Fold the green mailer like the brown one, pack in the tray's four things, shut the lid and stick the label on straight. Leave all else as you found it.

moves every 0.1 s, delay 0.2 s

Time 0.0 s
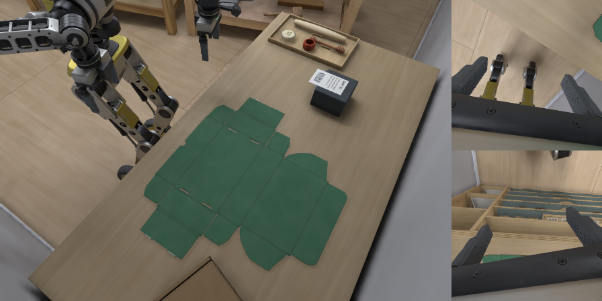C558 R412666399500600500527500596110e342606381 L487671459500600500473500404110e478616531

hold
B499500495
B497500481
R499500500 B494500463
L499500499 B491500447
B489501438
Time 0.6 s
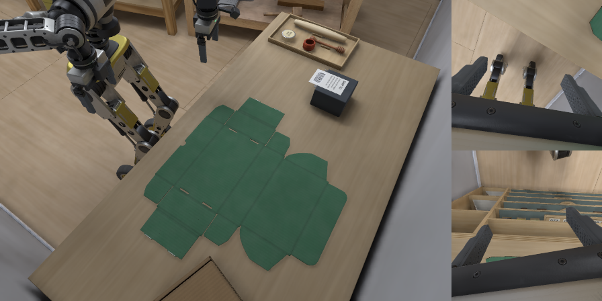C558 R408666398500600500531500595110e339606382 L485671456500600500469500405110e478616529

R499500500 L499500499 B489501436
B490501442
B492500453
B495500470
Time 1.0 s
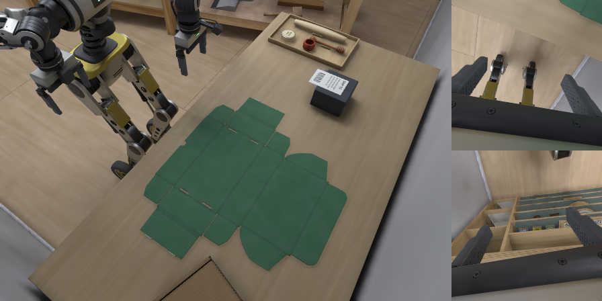C558 R385666397500600500547500588110e316606393 L472671439500600500453500412110e479616513

L501500501 B500500488
R502500500 L502500501 B511500498
B527500500
B541500498
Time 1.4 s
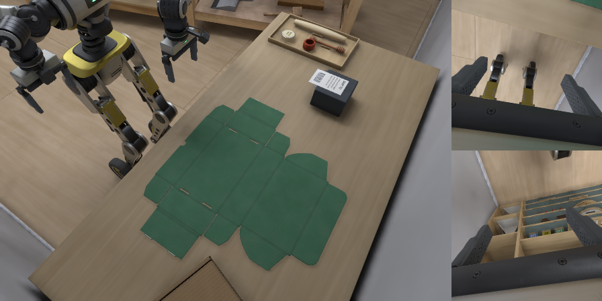C558 R376666397500600500554500584110e304606400 L466671433500600500446500416110e478616504

B546500497
B540500497
B526500499
hold
